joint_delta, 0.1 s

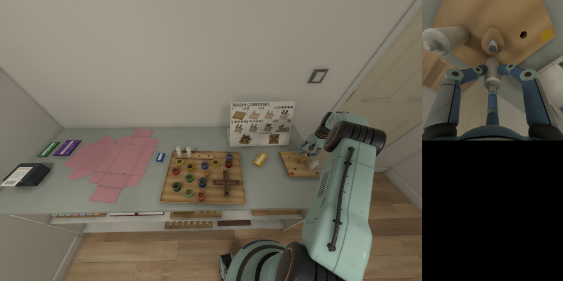R joints 42 65 51 4 60 -52, 497 -457 74, 0 0 -100, 99 15 0, 21, tips 0 -19 145, 16 10 145, -16 9 145. Torso joints 315. Base. Head -8 48. Camera 47 199 766, 67 -9 -74, -13 -99 0

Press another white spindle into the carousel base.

R500496506501498500485t500520489i476486483m525486483
